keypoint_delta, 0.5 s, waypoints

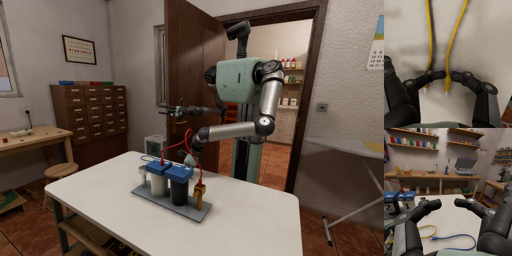R -152 189 1115, -67 -1 -74, -73 -16 66, 22, tips 0 -21 129, 23 102 129, 0 19 130, -23 103 129. L -23 518 896, -29 96 -1, 38 12 92, 8, tips 0 14 129, 23 -103 129, 0 -11 131, -23 -103 129. Base. Camera 521, 0 25 97, 100 -2 0

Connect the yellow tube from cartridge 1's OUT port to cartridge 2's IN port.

R499500500504501497498500503t500500500i500499501m500502500r500500500 L500501499498500493504502506t500477483i500507506m500535469r500507506 B500501500
